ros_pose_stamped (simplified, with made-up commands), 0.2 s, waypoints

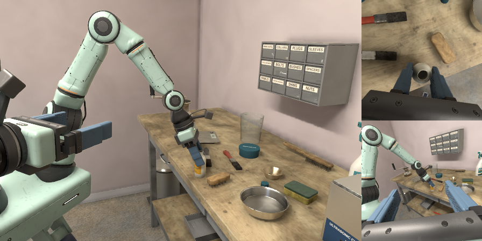R 295 -92 317, 1 100 -7, 100 -1 -3, 94. L 344 372 63, 41 11 -91, 28 -96 0, 38. Camera 642 -425 467, -40 86 -30, 91 42 0
right_pose: {position: {x: 0.2955, y: -0.0919, z: 0.3172}, orientation: {x: -0.528, y: -0.506, z: -0.477, w: 0.487}}
right_gripper: {position: 0.0940}
left_pose: {position: {x: 0.3438, y: 0.3718, z: 0.0628}, orientation: {x: -0.967, y: -0.136, z: -0.214, w: 0.028}}
left_gripper: {position: 0.0377}

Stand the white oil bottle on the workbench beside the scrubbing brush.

right_pose: {position: {x: 0.2957, y: -0.0762, z: 0.3082}, orientation: {x: -0.535, y: -0.502, z: -0.479, w: 0.482}}
right_gripper: {position: 0.0670}
left_pose: {position: {x: 0.3438, y: 0.3721, z: 0.0631}, orientation: {x: -0.967, y: -0.136, z: -0.214, w: 0.028}}
left_gripper: {position: 0.0676}
